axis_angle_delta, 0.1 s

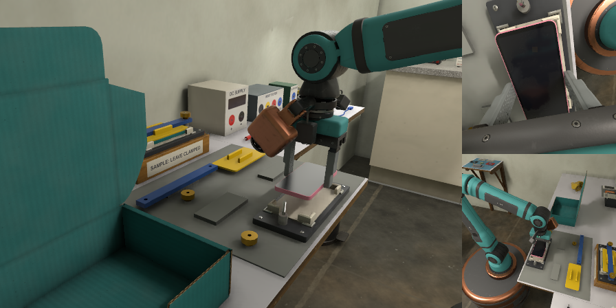R 380 -133 869, 0 0 -100, -93 36 0, 71. Camera 386 539 1160, 20 -91 -36, -97 -23 3

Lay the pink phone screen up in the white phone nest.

position: -0.2 0.4 -1.5; rotation: 0.95 0.26 -0.14 0.4; gripper: 6.3
